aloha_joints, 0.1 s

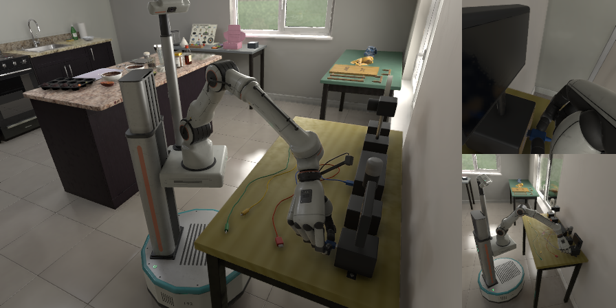R joints 46 32 84 -57 44 98, 542 -605 26, 39 -16 -91, -43 -90 -2, 3, tips 24 49 154, 26 82 156, 9 64 89, -15 61 79, -31 60 72. Torso joints 396. Base. Camera 325 -1231 681, -7 87 -49, 100 6 -4
[0.798, 0.558, 1.474, -0.992, 0.765, 1.702, 0.02, 0.024, 0.049, 0.154, 0.026, 0.082, 0.156, 0.009, 0.064, 0.089, -0.015, 0.061, 0.079, -0.031, 0.060, 0.072, 0.396, 0.000, 0.000, 0.000]

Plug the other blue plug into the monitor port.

[0.789, 0.562, 1.482, -1.026, 0.750, 1.798, 0.00, 0.027, 0.067, 0.146, 0.030, 0.064, 0.147, 0.009, 0.064, 0.090, -0.015, 0.062, 0.079, -0.031, 0.059, 0.072, 0.395, 0.000, 0.000, 0.000]
